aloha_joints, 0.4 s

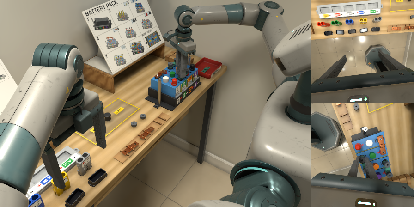R joints 111 64 -104 108 -80 91 164, 544 -406 133, 0 0 -100, 86 -52 0, 23. L joints 124 56 -92 119 -60 103 -113, 451 287 292, 0 0 -100, 0 -100 0, 128. Torso joints 617. Base. Camera 81 565 803, 41 -67 -62, -85 -53 0
[2.167, 0.972, -1.611, 2.085, -1.049, 1.789, -1.976, 1.00, 1.931, 1.123, -1.821, 1.891, -1.401, 1.595, 2.865, 0.18, 0.617, 0.000, 0.000, 0.000]

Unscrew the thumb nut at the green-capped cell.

[2.167, 0.972, -1.611, 2.085, -1.050, 1.789, -1.976, 1.00, 1.892, 1.125, -1.770, 1.891, -1.414, 1.618, 2.141, 0.00, 0.618, 0.000, 0.000, 0.000]
